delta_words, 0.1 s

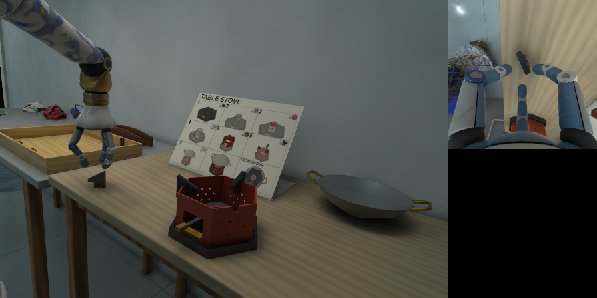R -314 234 669, 0 100 0, 86 0 51, 42, tips 0 -29 147, 25 15 147, -25 15 147. Base. Camera 312, 2 24 97, 100 -10 0

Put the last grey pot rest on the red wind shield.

R down 5 tipaway 0i500500500m500500500
